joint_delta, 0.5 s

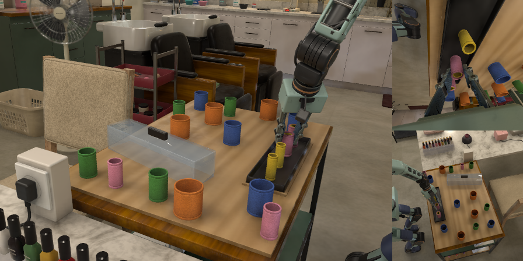R joints 18 23 32 138 -73 40 138, 402 -48 67, 21 -41 -89, 87 49 -2, 31. Torso joints 305. Base. Camera 231 885 443, 40 -84 -37, -90 -44 4

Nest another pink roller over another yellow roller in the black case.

R497505496501491498510513
